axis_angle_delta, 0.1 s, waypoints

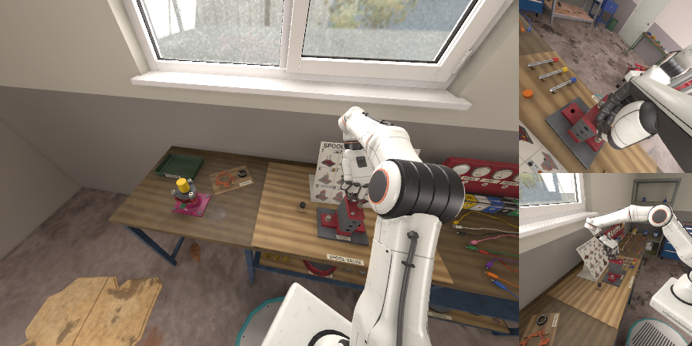R 590 143 220, 0 -1 -100, -73 -68 1, 6, tips 21 53 176, 34 78 177, 8 82 177, -14 59 81, -31 59 73. Base. Camera 8 205 807, 56 39 -73, 58 -82 0

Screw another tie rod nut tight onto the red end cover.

position: 0.1 -0.4 -0.1; rotation: 0.02 -0.01 -1.00 37.5; gripper: 0.0; thumb: 0.2 2.0 -0.7; index: -0.2 -0.7 -0.3; middle: 0.0 -0.7 -0.4; ring: 0.0 0.3 -0.1; little: 0.1 0.0 0.0
base: 0.0 -0.1 0.0
